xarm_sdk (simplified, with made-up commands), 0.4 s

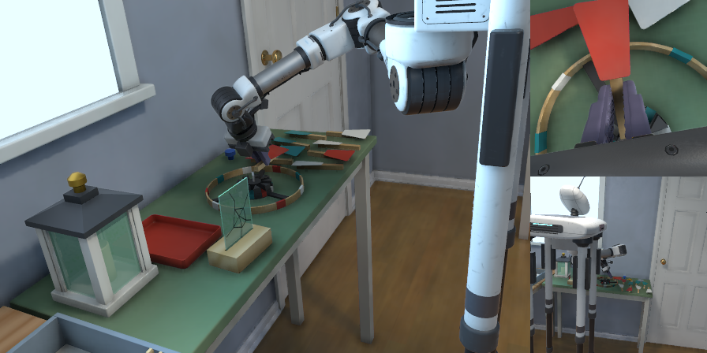R 697 -205 66, -1 -55 -84, -100 1 0, 11. Base. Camera 62 858 565, 47 -79 -40, -88 -47 -11
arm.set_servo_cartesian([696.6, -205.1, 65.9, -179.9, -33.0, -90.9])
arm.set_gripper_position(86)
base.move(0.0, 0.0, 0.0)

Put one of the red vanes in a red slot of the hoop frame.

arm.set_servo_cartesian([696.5, -206.7, 57.9, -179.8, -33.1, -90.7])
arm.set_gripper_position(3)
base.move(0.0, 0.1, 0.0)
